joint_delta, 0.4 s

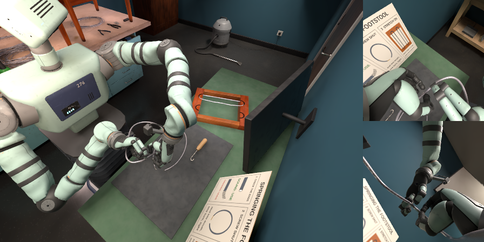R joints 42 19 -54 125 -23 -100 78, 483 -32 335, 91 -16 -39, 42 16 89, 0, tips 15 35 92, 16 44 92, 5 38 53. L joints 109 37 -92 70 -74 90 -164, 480 -6 324, -75 -17 -64, -66 30 69, 6, tips 15 -26 90, 15 -53 92, 5 -37 62. Torso joints 263. Base. Camera 725 -188 834, -37 54 -76, 82 57 1

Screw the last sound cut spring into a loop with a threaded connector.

R500499500500500500500500t507525477i505481485m500500500 L500500500501500500500494t500495500i501509500m500500501 B500500500
